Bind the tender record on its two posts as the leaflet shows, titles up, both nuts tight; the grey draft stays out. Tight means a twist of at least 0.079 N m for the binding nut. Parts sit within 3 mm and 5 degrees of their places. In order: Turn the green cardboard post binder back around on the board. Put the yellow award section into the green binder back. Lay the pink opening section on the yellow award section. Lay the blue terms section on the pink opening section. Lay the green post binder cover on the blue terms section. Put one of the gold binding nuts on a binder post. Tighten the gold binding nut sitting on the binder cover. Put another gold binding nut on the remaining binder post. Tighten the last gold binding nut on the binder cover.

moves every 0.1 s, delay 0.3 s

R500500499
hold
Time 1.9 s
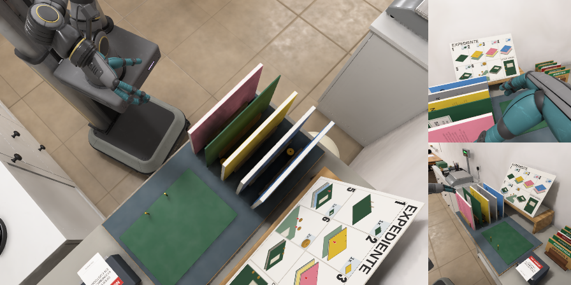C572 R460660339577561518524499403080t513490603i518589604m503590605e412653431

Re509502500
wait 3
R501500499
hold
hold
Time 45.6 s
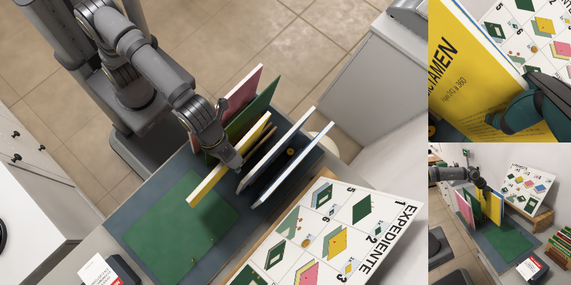C572 R506696295494600507571509430007t513527604i520546605m506547605e438644368

R443498446502506502500
R453499455504511504500
R462499463506516505500
R472500471508522506500
R479500477510526507500
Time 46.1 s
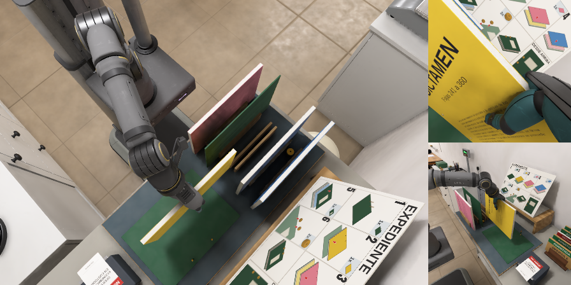C572 R486696274493599508569510428007t513527604i520546605m504546605e439645361

R483500481511528507500
R484500482512529507500
R484500483513529506500
R484501483514529505500
R484501485514529503500
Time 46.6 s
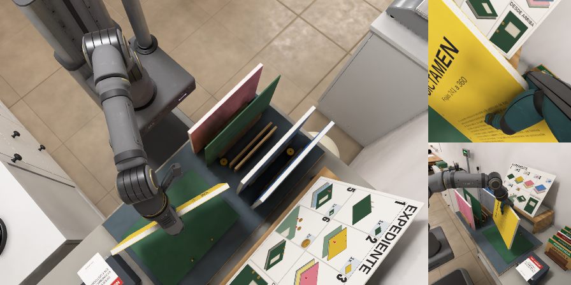C572 R476697264490597522545524414007t513527604i520546605m504546605e442649351

R484502487514529502500
R483503491514529501500
R482505496514529500500t502516494i497488495
R482506501515529499500
R481507504515529497500
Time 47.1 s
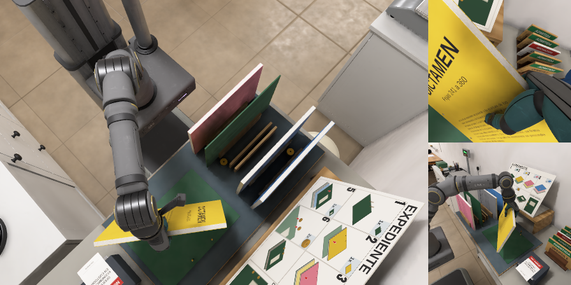C572 R470698259499590543505543410007t513527604i520546605m504547605e447659336

R481507506515529496500
R481508508514529495500
R481508509514529495500
R480508510514529494500
R480508510513528492500
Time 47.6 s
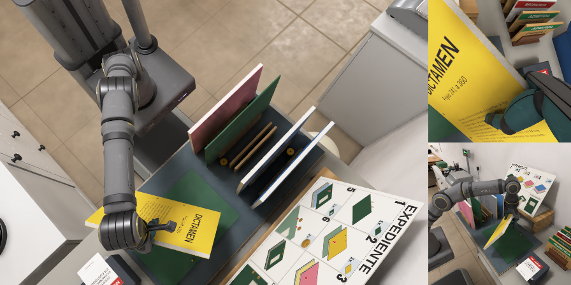C572 R464700260518581555478558422006t513527604i521546606m504547605e446664331

R480508509512528491500
R481508510512528490500
R482509510511529490500
R484510509511529489500
R487510508509529489500
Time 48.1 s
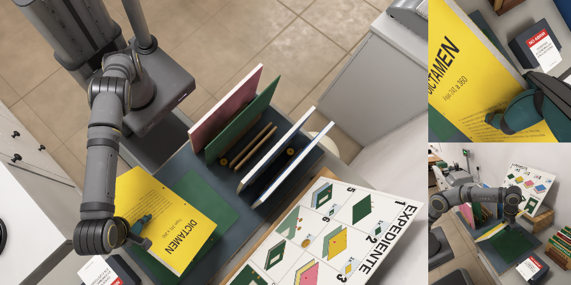C572 R457704263549568555457574448006t513527604i521546606m504547605e441663331

R491512507508529488500
R495512507507529487500
R498513506506530487500
R499514506505530487500
R500514506504530487500t501515495i496487494
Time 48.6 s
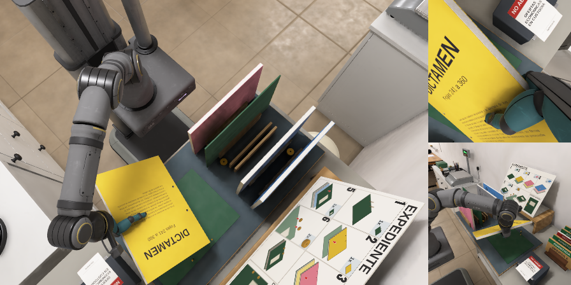C572 R454707265573554541454584472006t513527604i521546606m504547605e437659333

R500514506503529486500
R500514506501529486500
R501514506500529486500
R503514506500530487500
R507514505499530487500
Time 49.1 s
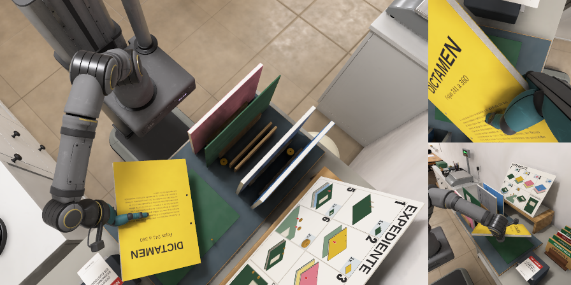C572 R454713267592538512462592494006t513527604i518547606m504547605e435654340

R512514502499530488500t500515495
R518515500498530489500
R524515498498531490500
R528516497498531491500
R529516498498529492500
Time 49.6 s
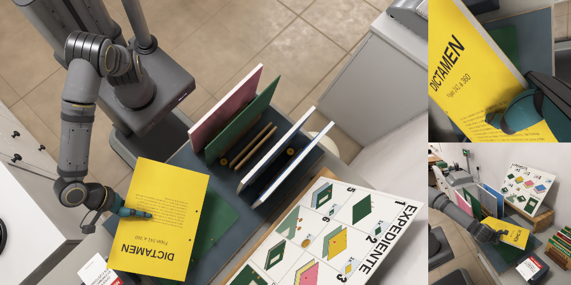C572 R457718267594522475478598505006t513527604i517547606m504546605e433649349

R526516500498527493500
R522515503498522495500
R516513505498518496500
R511510506499513497500t499514495
R507507505499509498500
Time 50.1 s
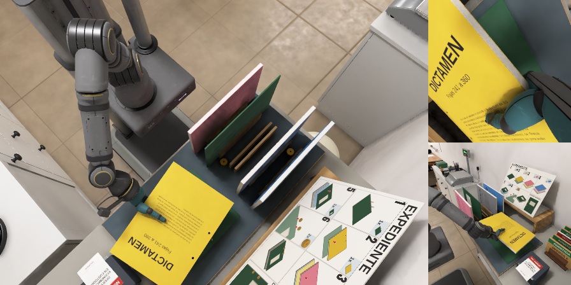C572 R466724265580511441492599508006t513527604i517547606m504547605e435646356

hold
hold
hold
R500499500
R500499500
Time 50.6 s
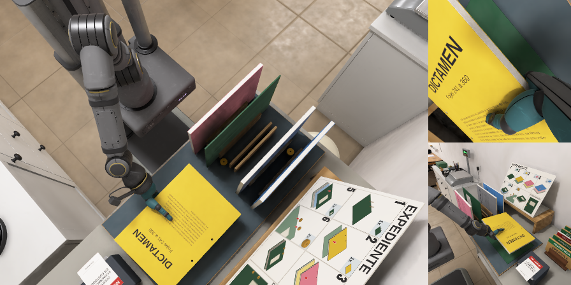C572 R469727266571508430496600508006t512528604i517547606m504547605e435646358

R500499500500500499500
R500499500499500499500
R501501500497500500500
R501504500494500501500
R501508500492500502500
R500510500492500502500
R499510501494500502500
